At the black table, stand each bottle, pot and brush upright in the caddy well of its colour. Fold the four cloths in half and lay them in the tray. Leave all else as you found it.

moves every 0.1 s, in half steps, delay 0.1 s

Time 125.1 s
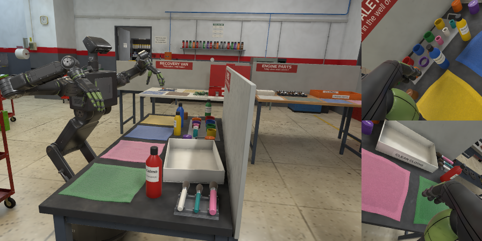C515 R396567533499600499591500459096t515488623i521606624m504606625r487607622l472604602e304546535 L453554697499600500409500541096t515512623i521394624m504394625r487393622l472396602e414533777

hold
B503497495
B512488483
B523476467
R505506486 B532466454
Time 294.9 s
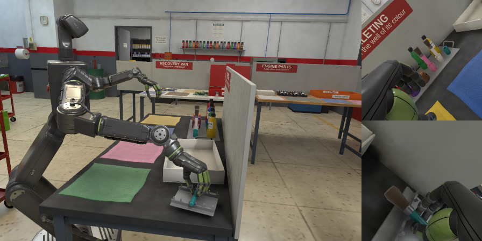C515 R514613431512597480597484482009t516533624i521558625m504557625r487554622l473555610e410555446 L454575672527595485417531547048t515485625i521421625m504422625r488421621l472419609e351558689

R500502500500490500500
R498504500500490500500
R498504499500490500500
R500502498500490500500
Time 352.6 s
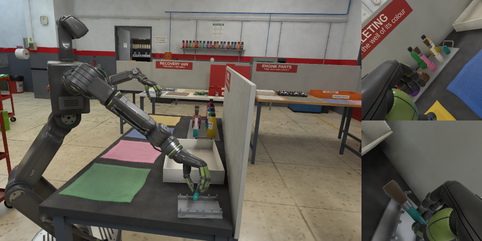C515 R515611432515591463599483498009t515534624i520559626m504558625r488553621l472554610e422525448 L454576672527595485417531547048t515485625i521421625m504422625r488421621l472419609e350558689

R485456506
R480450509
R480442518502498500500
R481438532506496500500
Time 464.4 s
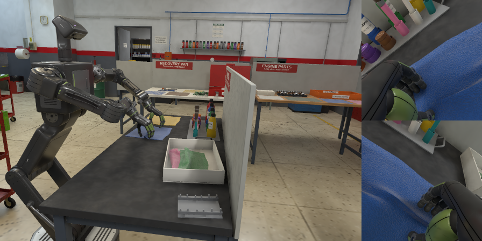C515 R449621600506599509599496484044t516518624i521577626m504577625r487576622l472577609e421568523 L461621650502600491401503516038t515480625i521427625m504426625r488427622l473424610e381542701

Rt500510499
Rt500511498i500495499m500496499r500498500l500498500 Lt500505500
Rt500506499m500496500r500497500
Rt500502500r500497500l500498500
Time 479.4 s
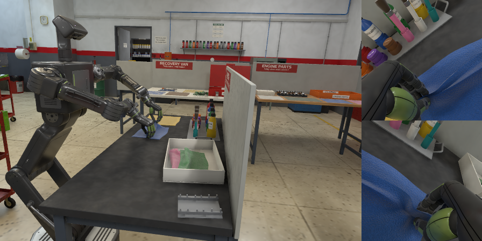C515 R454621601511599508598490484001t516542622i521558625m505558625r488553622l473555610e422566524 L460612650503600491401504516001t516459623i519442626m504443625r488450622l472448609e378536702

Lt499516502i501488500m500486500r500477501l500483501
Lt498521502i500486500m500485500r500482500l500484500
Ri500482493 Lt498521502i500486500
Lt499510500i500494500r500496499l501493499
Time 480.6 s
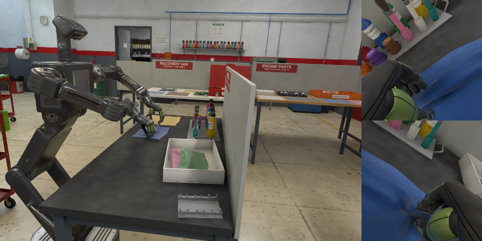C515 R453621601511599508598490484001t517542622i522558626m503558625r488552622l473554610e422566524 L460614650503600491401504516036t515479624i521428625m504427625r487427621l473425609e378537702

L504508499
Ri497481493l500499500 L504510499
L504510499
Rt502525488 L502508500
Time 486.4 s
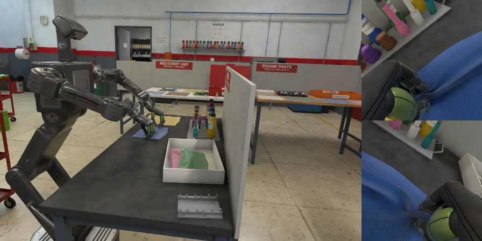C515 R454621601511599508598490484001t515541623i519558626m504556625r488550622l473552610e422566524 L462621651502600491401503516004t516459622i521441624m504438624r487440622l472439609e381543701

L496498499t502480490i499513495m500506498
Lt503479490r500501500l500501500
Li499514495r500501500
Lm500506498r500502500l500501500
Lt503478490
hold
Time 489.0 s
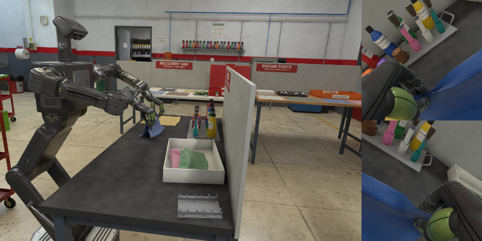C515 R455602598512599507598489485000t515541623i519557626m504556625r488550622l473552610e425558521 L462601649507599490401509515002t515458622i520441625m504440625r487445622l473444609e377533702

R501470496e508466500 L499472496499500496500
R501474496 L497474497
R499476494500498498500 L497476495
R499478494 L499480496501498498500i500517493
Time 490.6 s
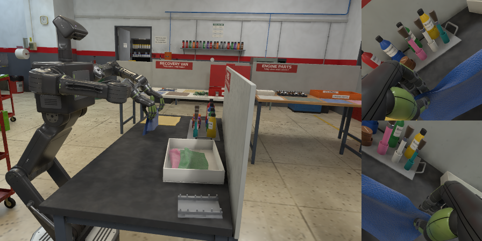C515 R456592597513599507598488486000t515541623i519557626m504556625r488550622l473552610e428545519 L463591648511599490402512514002t516458623i522441625m504440625r487445622l472444609e374530702

hold
hold
hold
hold
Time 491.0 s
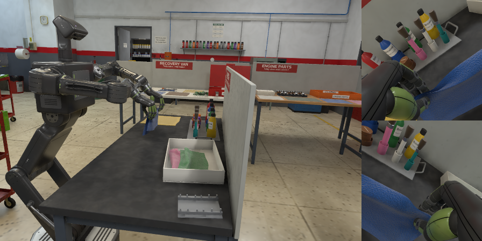C515 R456592597513599507598488486000t515541623i519557626m504556625r488550622l473552610e428545519 L463591648511599490402512514002t516458623i522441625m504440625r487445622l472444609e374530702

R498494490 L498496490
R499492480500500498500 L497494480500498498500
R498492469 L497490472
R499492463501498496500 L497490466501500496500
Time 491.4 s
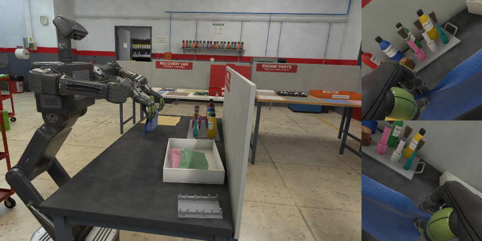C515 R456591595514599507598487486000t515541623i519557626m504556625r488550622l473552610e428545517 L463591646511599489402512514002t516458623i522441625m504440625r487445622l472444609e375531702

R499490457 L497490457501500496500
R500488451499498496500 L496488452501498496500
R500488444499498496500 L497486447499498496500
R501488438499498496500 L497486441499498496500
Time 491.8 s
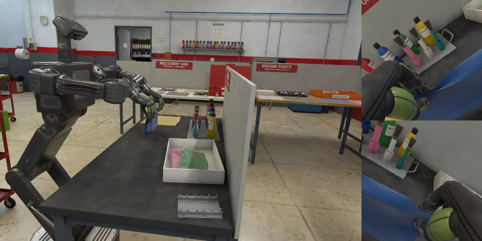C515 R457589586516598507598485487000t515541623i519557626m504556625r488550622l473552610e428543508 L463589637514599490402515513002t516458623i522441625m504440625r487445622l472444609e380537701

R499486432499498496500 L496486435501498496500
R500484428499498494500 L496484429500498494500e557560473
R501482423499498494500 L498484426500498494500e565558463
R500484421499498494500 L497484424500498494500
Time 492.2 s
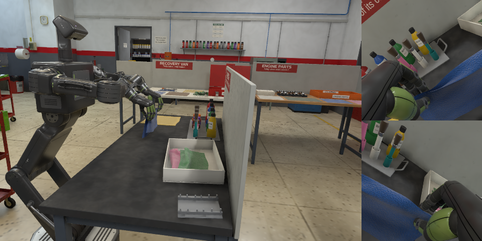C515 R457587572519598507598481489000t515541623i519557626m504556625r488550622l473552610e426541494 L463587624517598489402518511002t516457623i522441625m504440625r487445622l472444609e390549697

R500484421500498494500e467496420 L495484423499498494500
R500484421500498494500e462498425 L495484425499498494500m501509496
R503484425499498496500 L499484426500498494500
R510484425499498494500 L504484427500496494500
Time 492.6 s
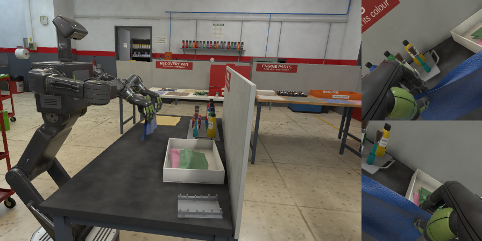C515 R458584556524597507597477491000t515542623i519557626m504556625r488550622l473552610e419539477 L463584607521597489403522510002t516457623i522441625m504440625r487445622l472444609e405562686

R514486426499498494500 L509486430500496494500
R516488428500498494500 L513488431499498494500
R521490430500498494500 L518490433498498492500
R526490431500498492500 L522490434500498492500
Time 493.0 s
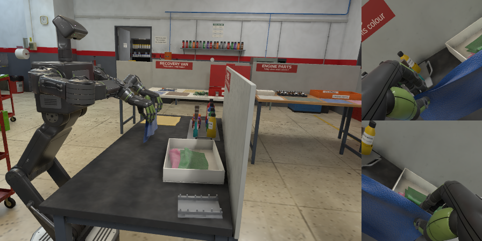C515 R462581540527596507596473493000t515542623i519558626m504556625r488550622l473552610e409537463 L466581592526596489404527507002t516457623i522441625m504440625r487445622l472444609e419569670

R531490434500498492500 L529492437500498492500
R535492435500500492500 L534492438500498492500e535498437
R540494440498500492500 L536494441498498492500
R545494441498498492500 L541494442498498492500
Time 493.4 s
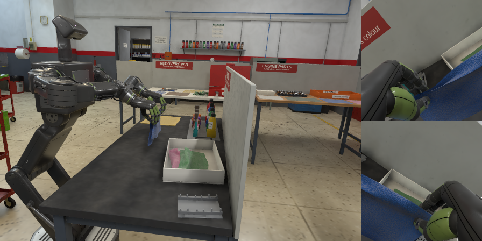C515 R469580526533594507594468494000t516542623i519558626m504556625r488550622l473552610e399537453 L472580577531594490405532506002t516457622i522441626m504440625r487445622l472444609e427571655

R547494442500498492500 L545496443498500492500
R549496442500500492500 L547496442500500492500
R549496442500500492500 L548496444499498490500
R550494444500498492500 L548496444498498490500
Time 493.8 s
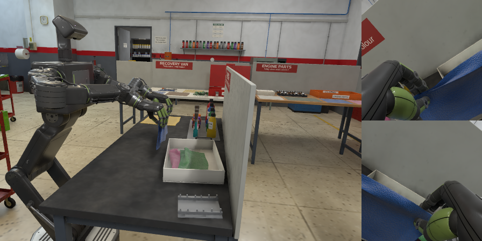C515 R480579513537592507593463495000t516542623i519558626m504556625r488550622l473552610e393538449 L482579564536593490407537505002t516457622i522441626m504440625r487445622l472444609e432571642

R550494444499498490500 L548496444498498492500e515488445
R550494444499498490500 L548496446498498492500e513484447
R550494444500500492500 L548496446498500490500
R548494446500500492500 L548496446498500490500
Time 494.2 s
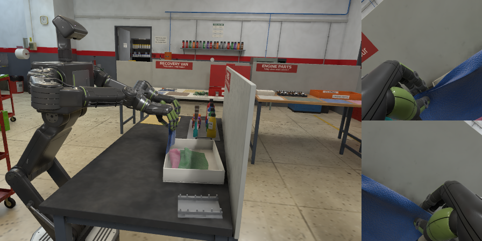C515 R492579500543590507590457497000t516542623i519558626m504556625r488550622l473552610e390538447 L493579552542590490409542503002t516457622i522440626m504440625r487445622l472444609e436568630

R549498448499498490500 L549498450498498490500
R550500452499498490500 L553500456498498490500
R552502462499500490500 L553506466499500490500
R553504474499500490500 L554510476499500490500
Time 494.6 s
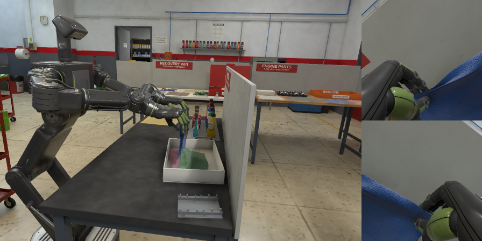C515 R503579488548587508588452498000t516542623i519558626m504556625r488550622l473552610e392539448 L505579540548587490412548502002t516457622i522440626m504440625r487445622l472444609e437566618

R553508482499500490500 L552512485498500490500e502488468
R550510487500500492500 L551512491498500492500
R546512494500502492500 L549514498498500492500
R545512497498502492500 L546514501498500492500
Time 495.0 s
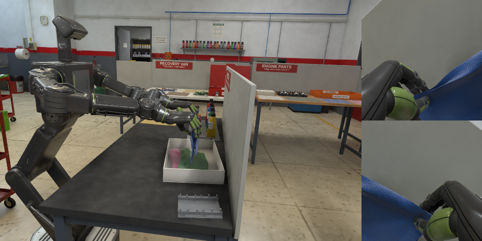C515 R515581484553584508584447498000t516542623i519558626m504556625r488550622l473552610e398542453 L516581535553584491416554502002t516457622i522440626m504440625r487445622l472444609e437564611

R539514500498500492500 L540514504498500492500
R535510501500500492500 L536514505498500492500e503484481
R532510502500500494500e525532533 L532514504499500494500e504476483
R529506501499500494500 L528508503499500494500e505476478
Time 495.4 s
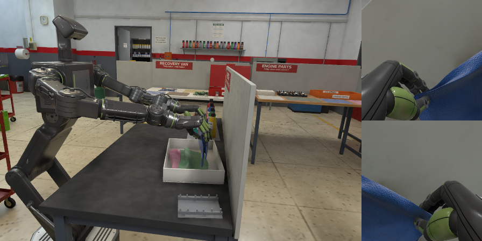C515 R525585483558581508582442498000t516542622i519558626m504557625r488550622l473552610e404547459 L526585535558581490419558502002t516456622i522440626m504440625r487445622l472444609e437562607

R523506500499502494500 L524508504e501482479
R517504502 L520506505500500498500e499488480
R513502501501500496500 L513502503500500498500e497488482
R511500501e513514519 L509502502499500496500e497490482
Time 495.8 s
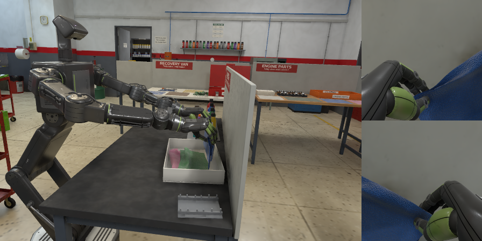C515 R531587483560579507580440498000t516542622i519558626m504557625r488550622l473552610e408551464 L532587535560579490420560502002t516456622i522440626m504440625r487445622l472444609e437558603

R504500501e508512514
Re506504509 L499498504
hold
hold
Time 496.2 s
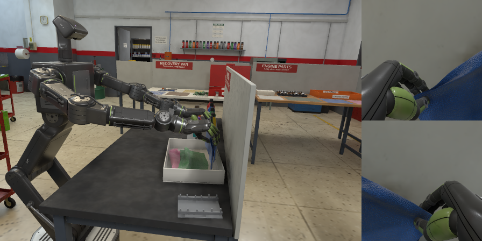C515 R533587483561579508579439498000t516542622i519558626m504557625r488550622l473552610e409553466 L533587535561578490421562502002t516456622i522440626m504440625r487445622l472444609e437557602

hold
hold
hold
hold
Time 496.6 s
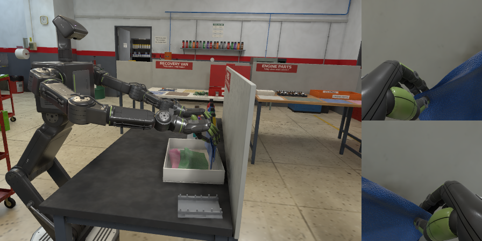C515 R533587483561579508579439498000t516542622i519558626m504557625r488550622l473552610e409553466 L533588535561578490421562502002t516456622i522440626m504440625r487445622l472444609e437557602

hold
R499504504 L500504506
R502512508 L504512507
R506518509 L506522509e496498485
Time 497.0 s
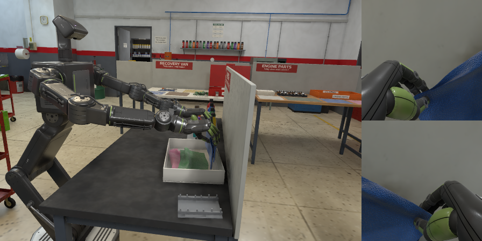C515 R533588483561578508579438498000t516542622i519558626m504557625r488550622l473552610e410553467 L533588535561578490421562502002t516456622i522440626m504440625r487445622l472444609e437557602

R508520508 L506524509e497498480
R502522510e508526523 L504522509e494502483
R496522507 L498524509
R485522506 L490522509
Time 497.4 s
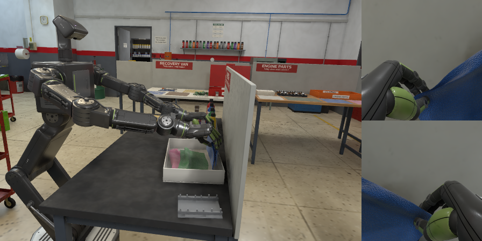C515 R535593484561579508579439498000t516542622i519558626m504557625r488550622l473552610e411557470 L535593536561578490421562502002t516456622i522440626m504440625r487445622l472444609e436557600

R479516505 L481518507
R472516505 L475518506
R472514505e478536495 L470516506
R472514503e477540498 L470514506
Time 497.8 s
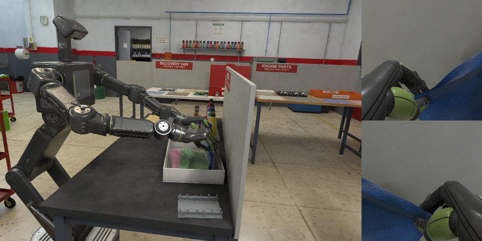C515 R531597485561579508579438498000t516542622i519558626m504557625r488550622l473552610e408564469 L532598537561578490421562502002t516456622i522440626m504440625r487445622l472444609e436560602

R472514503 L470516506
R472514503 L472516503
R474514503 L474514505
R476512502 L476512504
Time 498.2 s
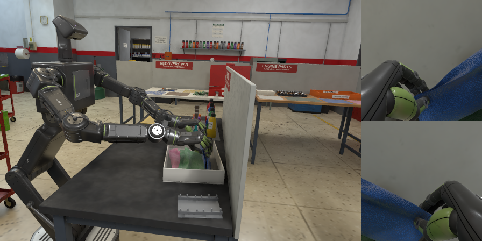C515 R525602485561579508579438498000t516542622i519558626m504557625r488550622l473552610e401572467 L526603537561578490422562502002t516456622i522440626m504440625r487445622l472444609e436564607

R480508503 L478508504
R484506502e489518505 L483506504
R486504503 L487506505
hold
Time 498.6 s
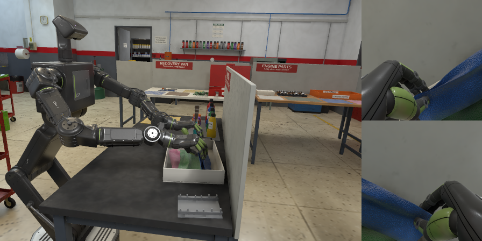C515 R522604485562578508579438498000t516542622i519558626m504557625r488550622l473552610e398575467 L522605537562578490422562502002t516456622i522440626m504440625r487445622l472444609e436566609

L497500503
hold
hold
R492500502 L492500502
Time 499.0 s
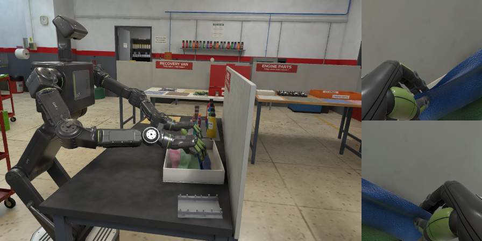C515 R521604485561578508579438498000t516542622i519558626m504557625r488550622l473552610e398576467 L522606537561578490421562502002t516456622i522440626m504440625r487445622l472444609e435566609

R486506502 L486504503
R480510501 L481508505
R478512502 L478508504
R478512504 L479510505
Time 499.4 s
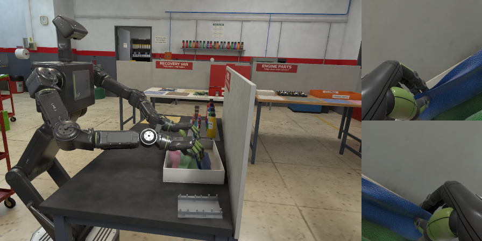C515 R518606485562578508579438498000t516542622i519558626m504557625r488550622l473552610e395578467 L519607537561578489421562502002t516456622i522440626m504440625r487445622l472444609e435568610

R480512503498500500500 L479512505
R482510503e487520505 L481510505
R484508500 L485506504
R486508502 L486506503
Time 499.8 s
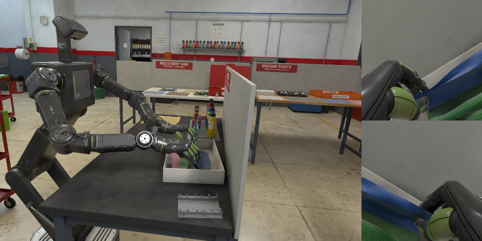C515 R514609485561579507579439498000t516542622i519558626m504557625r488550622l473552610e392582467 L515610537561578490422562502002t516456622i522440626m504440625r487445622l472444609e434570612

R488504501 L488504503
L493502504
hold
hold
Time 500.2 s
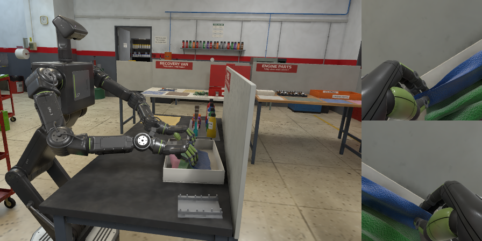C515 R513610485561579507579439498000t516542622i519558626m504557625r488550622l473552610e390584467 L513611537561578490421562502002t516456622i522440626m504440625r487445622l472444609e434571613

hold
R500500502500500502500 L497500503500500502500
R504502501 L495502503501500504500
R506504500499500504500 L495502503501500504500
R504506501500500506500 L495502503501498504500
R504504501500500506500 L495504503499498504500
